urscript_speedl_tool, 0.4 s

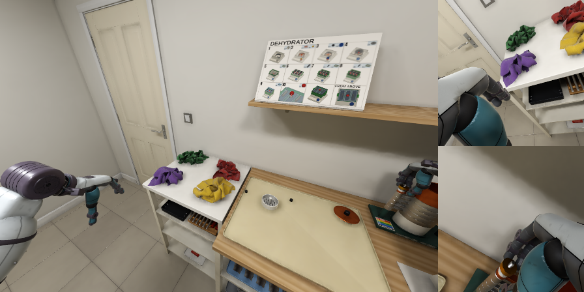R 827 462 476, 2 100 3, 49 -4 87, 35, tips 22 32 153, 35 90 155, 9 85 155. L -443 474 405, 0 100 0, -7 0 -100, 119, tips 21 14 152, 30 -130 154, 6 -130 154. Base. Camera 684, 0 47 88, 100 0 0

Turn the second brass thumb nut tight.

speedl(in_tool([-0.017, 0.024, 0.002, 0.00, 0.00, 0.00]), a=5) # right
rq_move(191) # right
set_thumb([0.000, 0.000, 0.000]) # right
set_index([-0.001, -0.004, -0.001]) # right
set_middle([0.000, 0.003, 0.001]) # right
speedl(in_tool([0.000, 0.000, 0.000, 0.00, 0.00, 0.00]), a=5) # left
rq_move(0) # left
set_thumb([0.000, 0.000, 0.000]) # left
set_index([0.000, 0.000, 0.000]) # left
set_middle([0.000, 0.000, 0.000]) # left
set_base([-0.001, 0.000, -0.004])
